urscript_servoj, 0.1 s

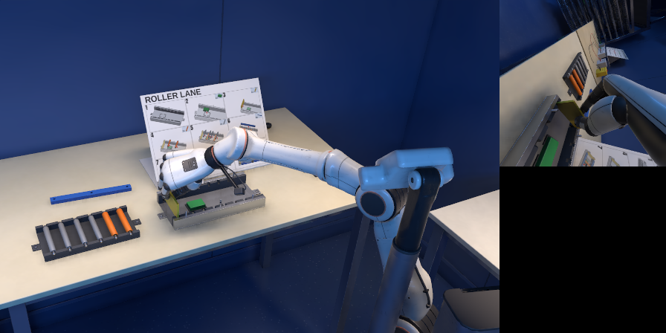R joints -42 18 83 30 43 -108, 555 558 77, 51 23 -83, -26 96 11, 0, tips 22 55 176, 23 77 179, 9 64 89, -14 61 79, -31 59 72. Torso joints 270. Base. Camera -768 633 1054, 81 -19 -55, -18 -98 7
servoj([-0.7319, 0.3198, 1.4466, 0.5284, 0.7503, -1.8920])
rq_move(255)
set_thumb([0.022, 0.055, 0.176])
set_index([0.023, 0.077, 0.179])
set_middle([0.009, 0.064, 0.089])
set_ring([-0.014, 0.061, 0.079])
set_little([-0.031, 0.059, 0.072])
set_torso([0.270])
set_base([0.000, 0.000, 0.0000])

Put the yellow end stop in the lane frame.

servoj([-0.7334, 0.3174, 1.4737, 0.5613, 0.7226, -1.9163])
set_thumb([0.024, 0.065, 0.173])
set_index([0.025, 0.066, 0.174])
set_ring([-0.015, 0.061, 0.079])
set_little([-0.030, 0.059, 0.072])
